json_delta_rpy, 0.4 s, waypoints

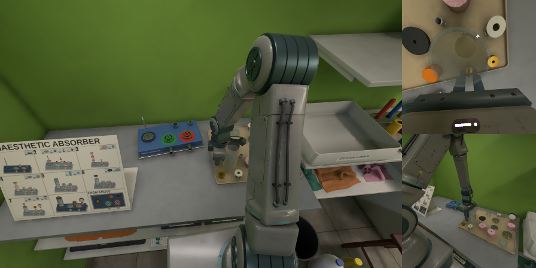R 464 -4 39, 0 1 -100, -98 22 0, 16. Base. Camera 2 139 723, 67 -10 -73, -15 -99 0

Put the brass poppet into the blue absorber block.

{"arm": {"position": {"x": 0.0, "y": 0.1, "z": -0.1}, "grip": 0.00}}
